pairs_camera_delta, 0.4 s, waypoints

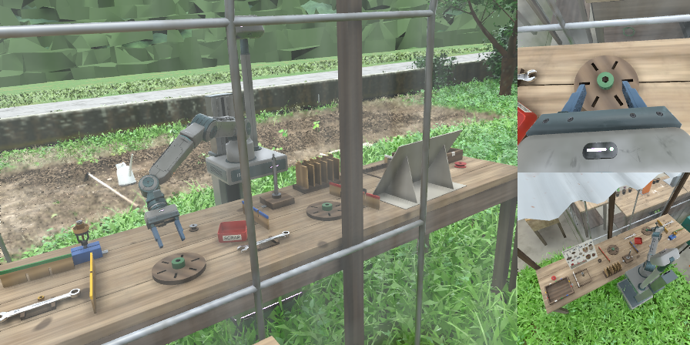R -298 232 1294, 45 81 -39, -84 23 -49, 68. Base. Camera 1464, -9 -95 -29

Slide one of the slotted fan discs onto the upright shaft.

position x=+26 y=+64 z=-20 rotation rx=-1.1 ry=+1.0 rz=-0.2 | base forward=+0 left=+0 turn_left=+0.0
